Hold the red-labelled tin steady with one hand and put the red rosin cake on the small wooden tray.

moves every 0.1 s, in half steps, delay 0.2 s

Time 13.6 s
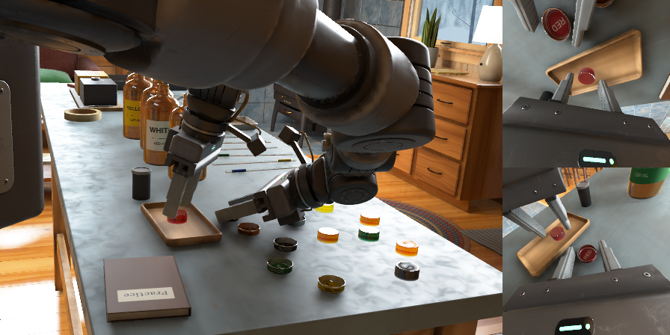C516 R494589480416544533536500593054e531526397 L475584472474596508472500404046e439491444

R520462491 L498410498
R532446487 L500420498e496440488
R537438485 L500436498e499452486
R532444487 L500456500e498468488
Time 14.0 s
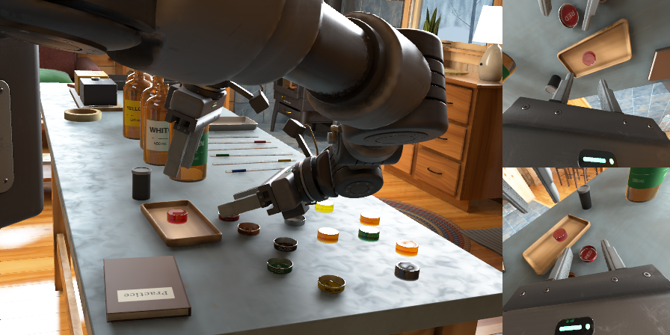C516 R496583479416544533536500593054e537521394 L475566472474596508472500404046e437478443

R522458491 L498472500
R512476496 L498486502
hold
L500500500
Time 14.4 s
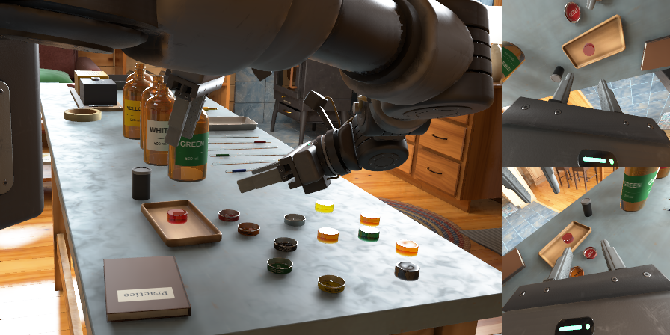C516 R503573477416544533536500593054e543515390 L475557472474596508472500404046e437473442

hold
hold
hold
hold
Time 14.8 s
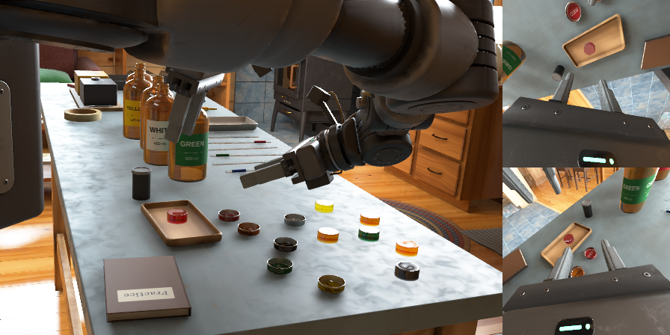C516 R503573477416544533536500593054e542515390 L475557472474596508472500404046e437473442

hold
hold
hold
hold
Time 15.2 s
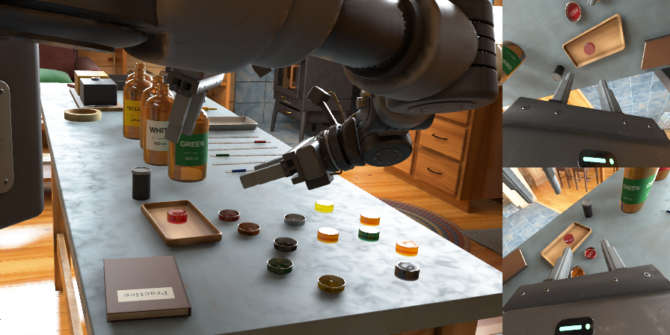C516 R503573477416544533536500593054e542515390 L475557472474596508472500404046e437473442

hold
hold
hold
hold
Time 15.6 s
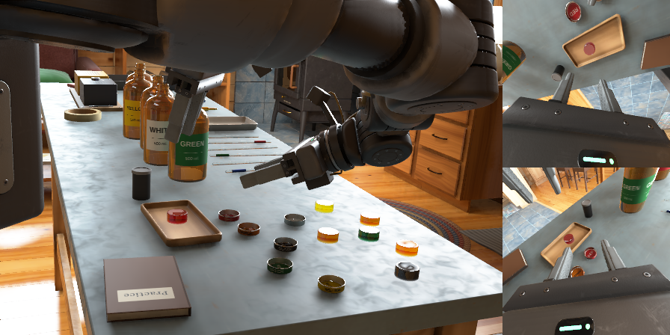C516 R503573477416544533536500593054e542515390 L475557472474596508472500404046e437473442

done
